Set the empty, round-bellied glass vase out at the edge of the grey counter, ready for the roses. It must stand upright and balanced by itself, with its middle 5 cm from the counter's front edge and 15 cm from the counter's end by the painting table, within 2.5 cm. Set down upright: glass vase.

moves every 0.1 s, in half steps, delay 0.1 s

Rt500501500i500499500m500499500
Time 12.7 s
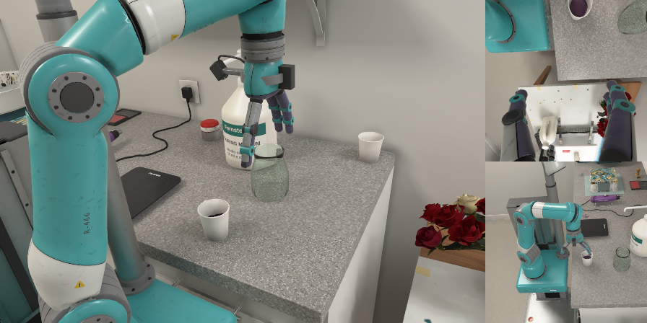C527 R506558379500600500550500586106t500437622i510562623m490562623e453524346

R500502511499496498500t500505500i500495500m500495500
R498504529499492496500
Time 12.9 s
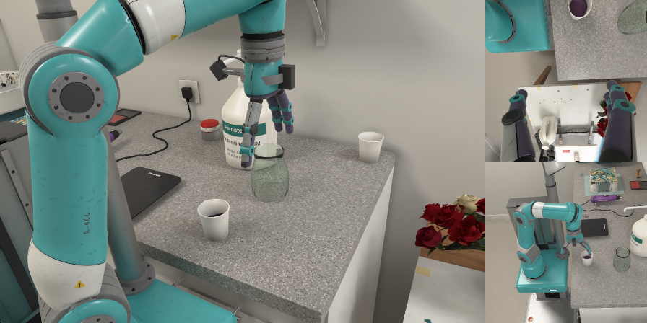C527 R506558379500600500550500587106t500438622i510561624m490561624e453524346

R496510553500484494500t500504500i500496500m500496500
R494514575499478492500t500504500i500497500m500497500
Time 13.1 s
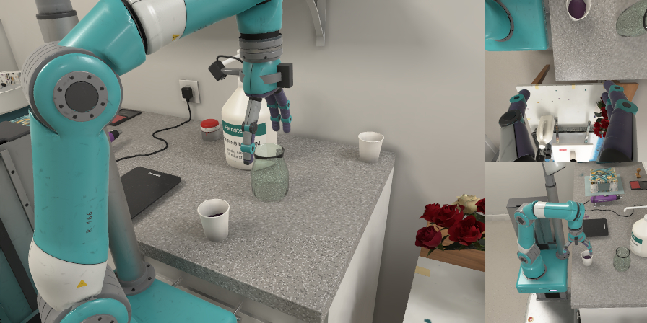C527 R505559384502600499545500589101t500441622i510557624m490557624e454524348

R494518592499472492500t500505501i500496501m500496501
R494522603498470490500t500517503i500487502m500487502
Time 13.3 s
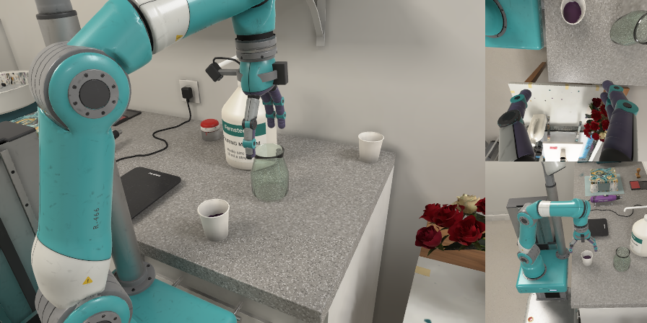C527 R505561393506600499536499593097t500444623i510555624m490555624e455525352

R494524605500468489500t500503501i500497501m500497501
R494526605500468489500t500513501i500489501m500489501
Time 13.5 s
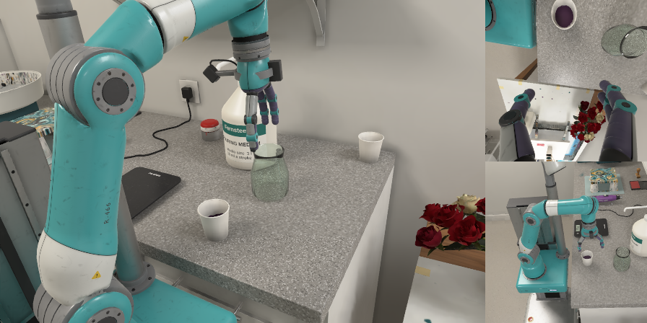C527 R504564404510600499526499597082t500452625i510549625m490549625e457527358

R496528604500468489500t500492497i500506498m500506498
R496530604500468487500
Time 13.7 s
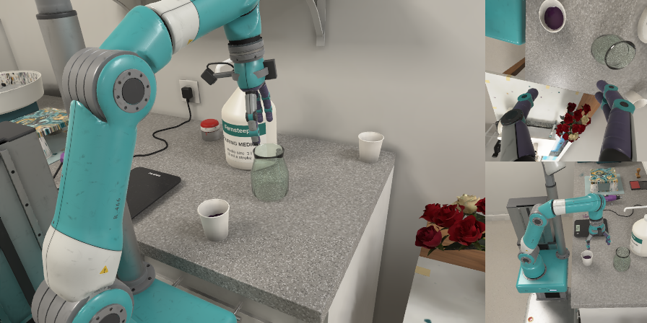C527 R504566415513599499515499599078t500454624i510547625m490547625e459530364

R498534603500468487500t500490498
R499540601500468489500
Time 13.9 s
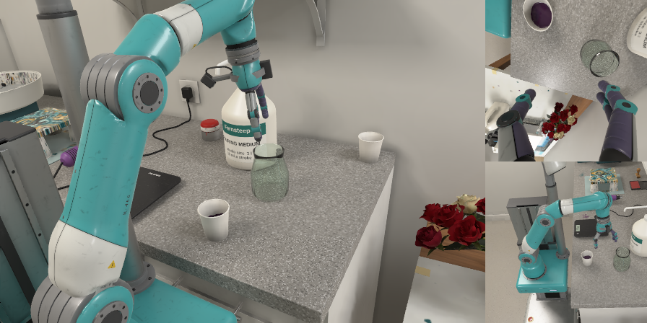C527 R503570425518598500503499600093t500446622i510553624m490553624e461534371

R502546591500470489500
R503550578500472489500
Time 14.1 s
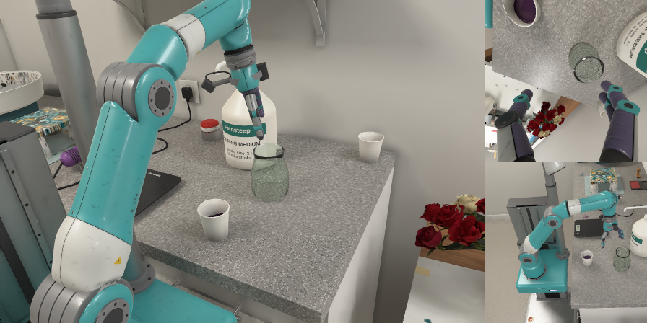C527 R504575435521598502493500600096t500444622i510554623m490554623e462538378

R506548555501476491500
R508542533502482493500
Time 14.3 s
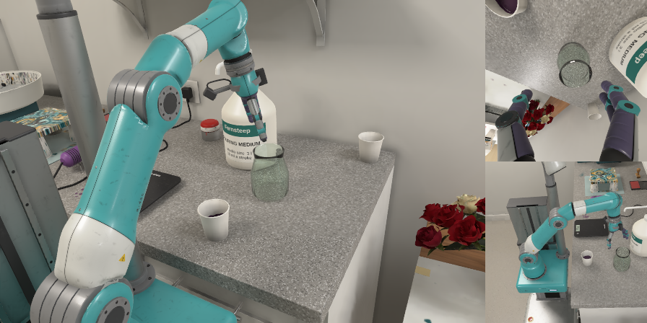C527 R504580441524597503484501599096t500444622i510555623m490555623e462541382

R508528516503488497500
R504512505
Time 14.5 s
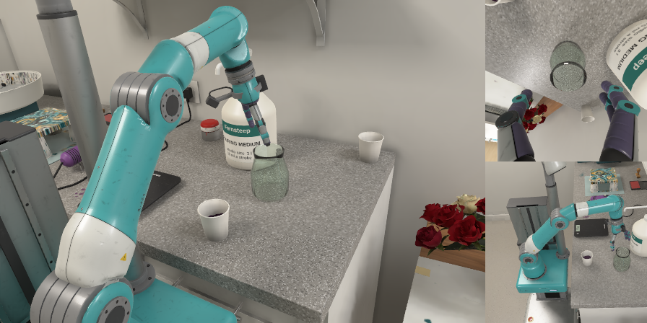C527 R505583443525597505480500598096t500444622i510555623m490555623e462541383

hold
hold
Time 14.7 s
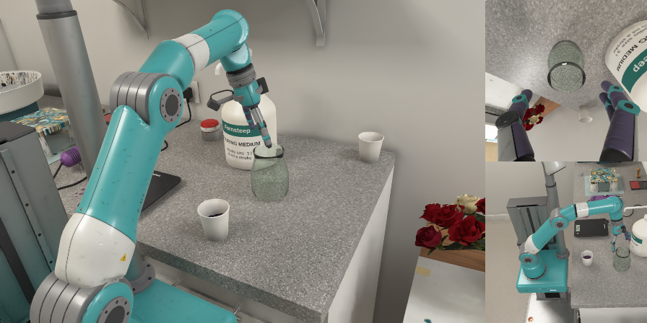C527 R505583443525597506479500598096t500444622i510555623m490555623e462541382

R500502500
R503512501
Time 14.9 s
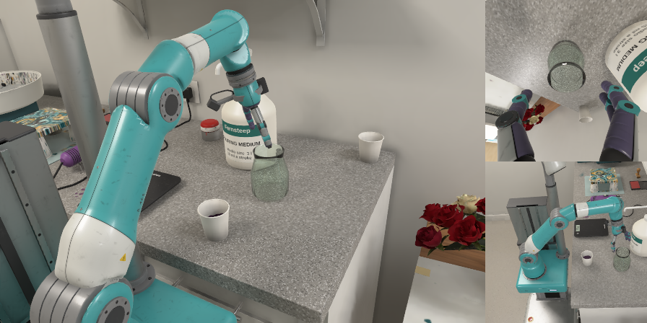C527 R505584443525597506479500598096t500444622i510555623m490555623e462541382

R507526502
R511542502497502499500
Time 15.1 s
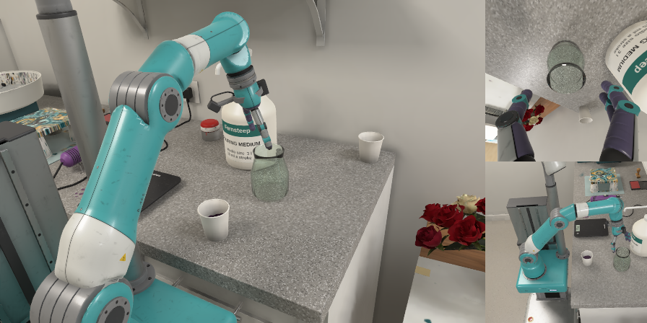C527 R506586444525597506479500598096t500444622i510555623m490555623e462541382

R514552503t500504500i500496500m500496500
R514552503t500509501i500494501m500494501
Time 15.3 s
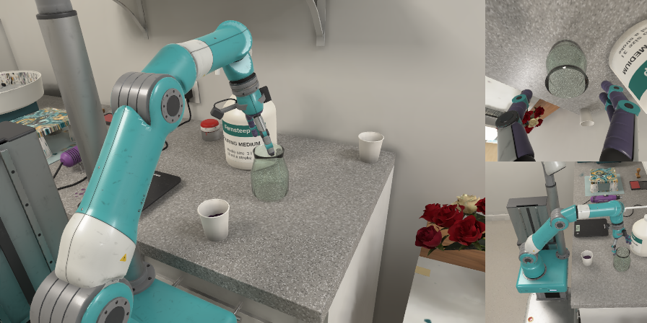C527 R507591444525597504480501598095t500445622i510554623m490554623e463542383

R511544502t500504500i500497500m500497500
R507534502t500503500i500495500m500495500
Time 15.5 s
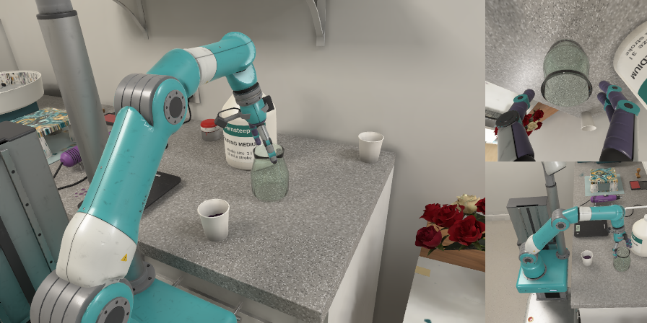C527 R508596444525597504480501598086t500450623i510551624m490551624e464543383

R504522500
R502512499i500496500m500496500
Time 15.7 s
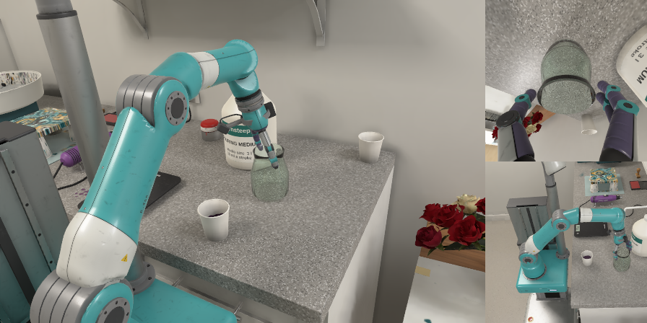C527 R509599444525597504480501598084t500450623i510548623m490548623e464543383

R502502499t500502500i500497500m500497500
hold
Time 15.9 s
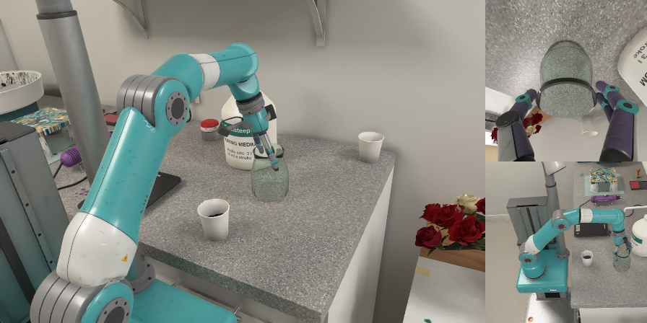C527 R509599444526597505480501598081t500451623i510546623m490546623e464543383

Rt500503500
Rt500506500i500494500m500494500
Rt500504500i500495500m500495500
Ri500495500m500495500
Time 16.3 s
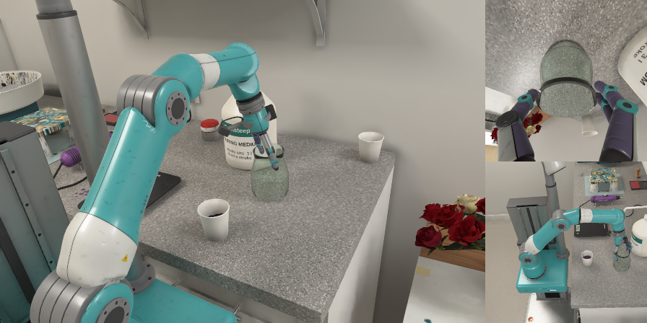C527 R509599444526597505480501598074t500455623i510543623m490543623e464543383

Rt500502500i500495500m500495500
Ri500495500m500495500
Rt500503500i500501500m500495500
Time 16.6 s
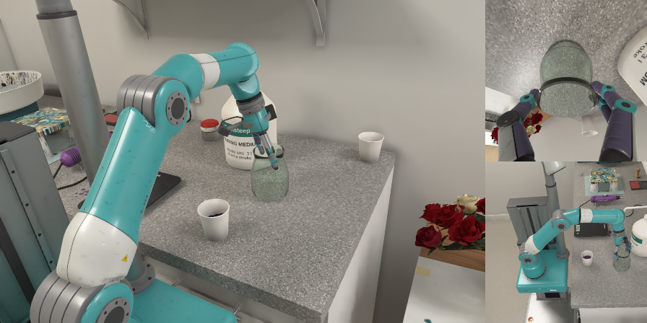C527 R509599445526597505480501598068t500457623i510540623m490538623e464543383

Rt500504500i500501500m500501500
Rt500501500m500501500
Rt500508500i500492500m500492500
Rt500517498i500484499m500485499
Rt500525496i500479498m500480497
R500494500i500481498
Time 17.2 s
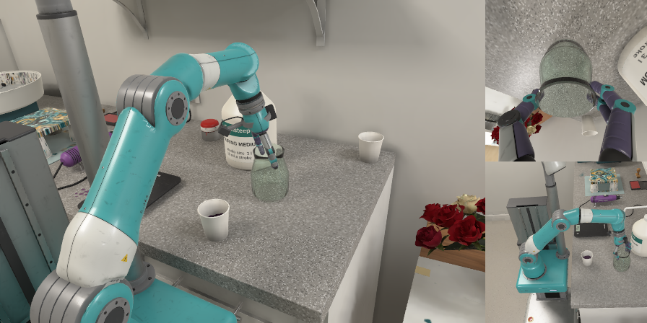C527 R509599444525597505480501598063t500460622i510539623m490537623e464543383

R500486500t500524496i500479498m500479497
R499474498t500523496i500479497
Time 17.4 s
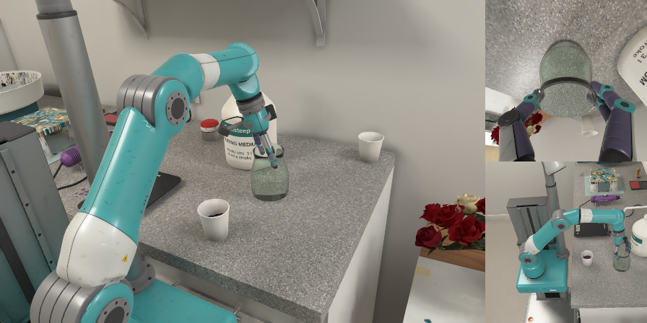C527 R509599445525597505480501598062t500461622i510539623m490537623e464543383

R499464498
R497458499
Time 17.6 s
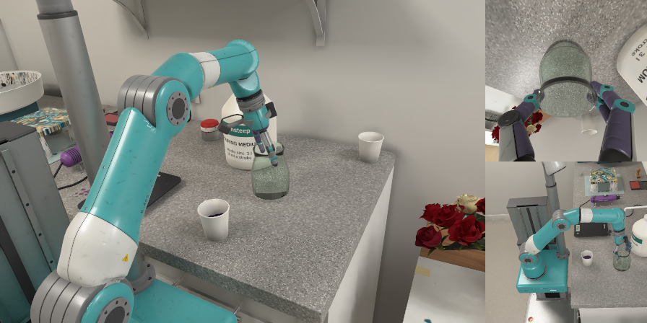C527 R509596444525597505480501598062t500462622i510538623m490537623e464543383

R500462500
R500476500
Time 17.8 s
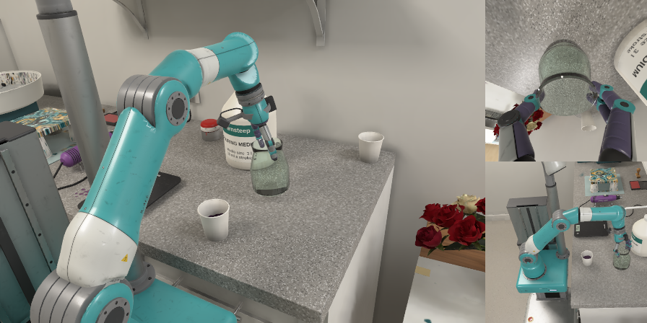C527 R509592445525597505480501598061t500462622i510538623m490536623e464543384

R499490498
Rm500484497
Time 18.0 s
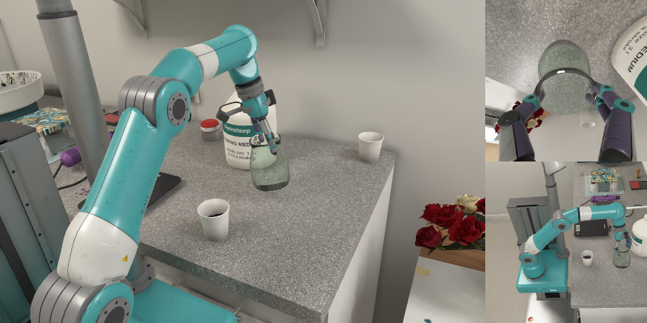C527 R509590445525597505480501598060t500462622i510538623m490533623e464543384

hold
R499496496
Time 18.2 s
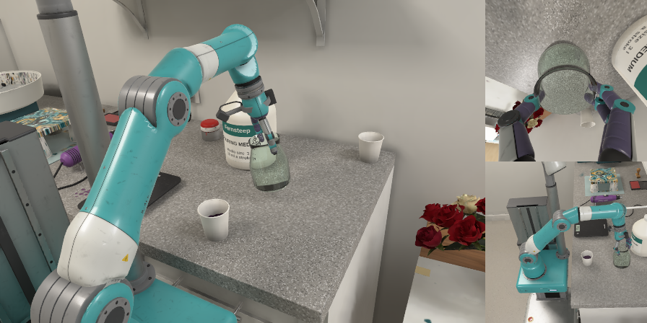C527 R509590445526597505480501598060t500462622i510538623m490533623e464543384

R498496484
R496494465501500502500
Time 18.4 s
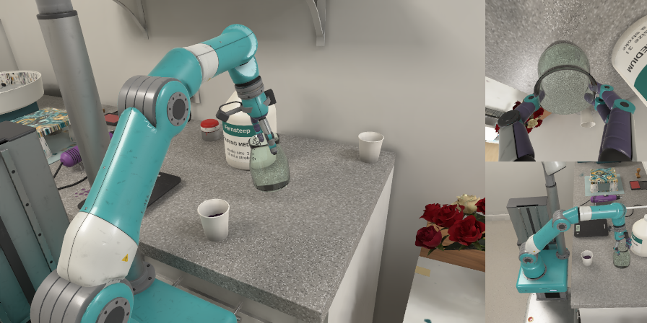C527 R509590444525597505480501598060t500462622i510538623m490533623e464542383

R494494443
R495494425501500504500
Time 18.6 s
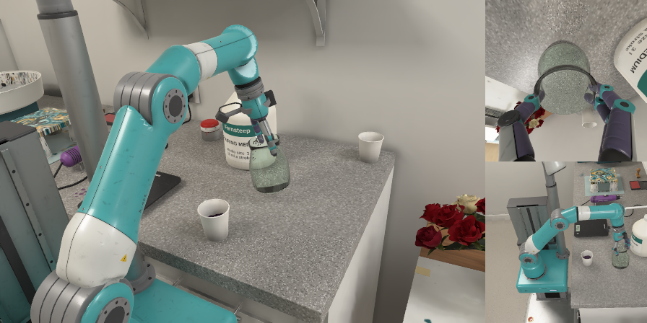C527 R509590440525597505480500598060t500462622i510538623m490533623e462538378

R499494411500500504500
R502494401500500506500
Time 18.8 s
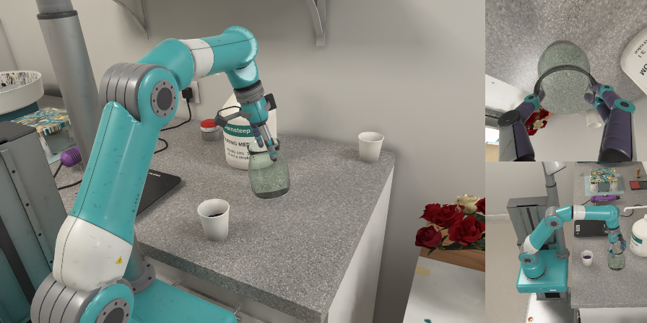C527 R508590432524597506479499598060t500462622i510538623m490533623e460533370

R501496399500500506500
R496496399500500504500
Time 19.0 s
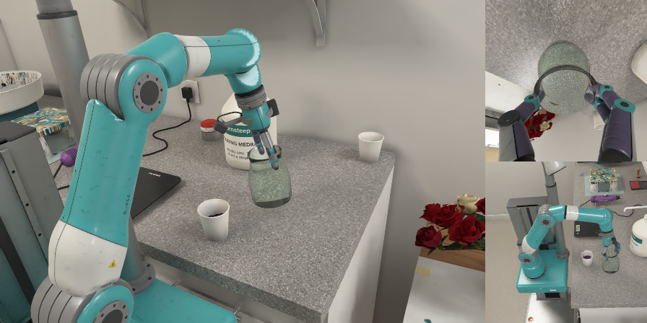C527 R509590422522597506479498598060t500462622i510538623m490533623e458529362

R487496402498500505500
R479498403498500505500
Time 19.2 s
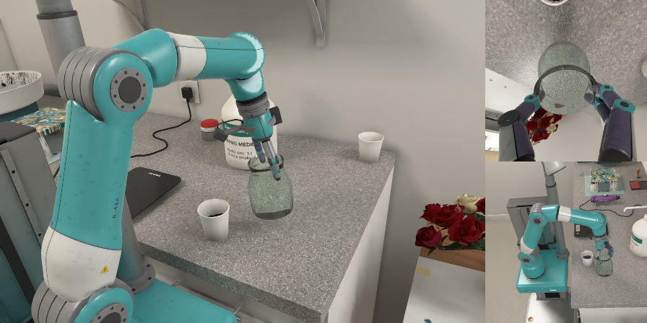C527 R508590412521598507479498598060t500462622i510538623m490533623e454526355

R470500409500500506500
R466502415
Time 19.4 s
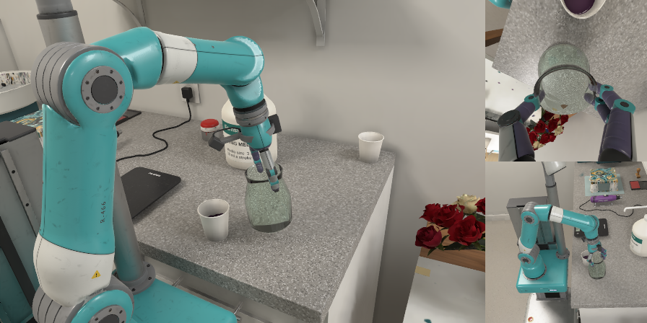C527 R506590402519598507479497598060t500462622i510538623m490533623e450523348

R466508427498500505500
R472516442498502505500
